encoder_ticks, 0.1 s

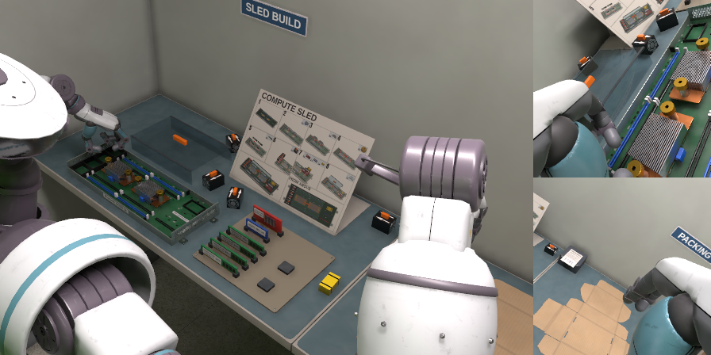R joints 2 81 62 119 90 -103 21, 429 -545 531, 0 0 -100, 100 0 0, 119, tips 21 -14 152, 30 130 154, 6 130 155. L joints 107 85 -113 90 118 -39 -46, 604 611 77, 0 1 -100, -83 55 1, 16, tips 24 -33 133, 26 -84 135, 9 -54 92. Torso joints 528. Base. Camera -206 -756 1133, 60 52 -60, 67 -75 2
2075,2967,2754,3402,3075,877,2289,119,21,-14,152,30,130,154,6,130,155,3271,3020,759,3069,3386,1607,1520,16,24,-33,133,26,-84,135,9,-54,92,528,0,0,2048

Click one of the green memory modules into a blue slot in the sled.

2075,2967,2754,3402,3075,877,2289,119,21,-14,152,30,130,154,6,130,155,3270,3020,759,3069,3387,1607,1519,18,24,-31,136,26,-87,140,8,-54,95,528,0,0,2048
